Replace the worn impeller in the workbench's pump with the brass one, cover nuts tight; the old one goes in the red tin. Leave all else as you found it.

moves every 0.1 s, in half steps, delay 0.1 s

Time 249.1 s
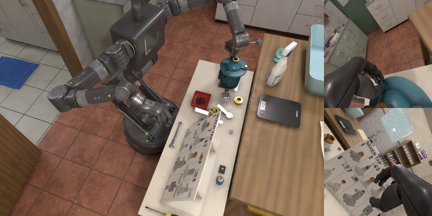C556 R490728383525588460594468488035t515522625i524572626m506572625r490540566l479539560e379711409 L595752513500600500498500400006t516466625i524445626m506445626r490460562l479461556e574677556

Lr500499497l500499498
L502500502500524500500
L502500502500568500500
L500500502500606500500r499499499l500499499e493476545
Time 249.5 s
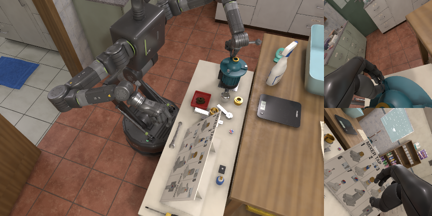C556 R490728383525588460594468488035t515522625i524572626m506572625r490540566l479539560e379711409 L595752513500600500489500401006t516466625i524445626m506445626r490459559l479460554e574677556

L500500502500624500500
L500500500500626500500e497498585
L500500500500626502500e501526608
L500500500500626500500e498546625
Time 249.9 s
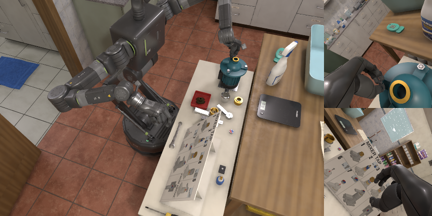C556 R490728383525588460594468488035t515522625i524572626m506572625r490540566l479539560e379711409 L595752513500600500423500437006t516466625i524445626m506445626r490458558l478459553e572674567

L500500502498626500500
L500500500498628500500e475556634
L500500502500628500500
L500500502500620500500
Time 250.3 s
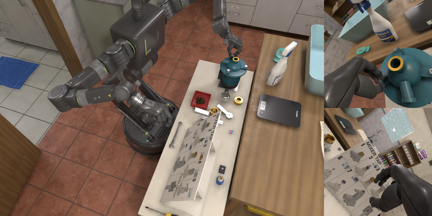C556 R490728383525588460594468488035t515522625i524572626m506572625r490540566l479539560e379711409 L595752513500600501401499514006t516466625i524445626m506445626r490458558l478459553e570683590

L498500502498608500500
L498500502498596502500
L500500502498572502500
L500500500498542502500t499494498i498505498m500504498
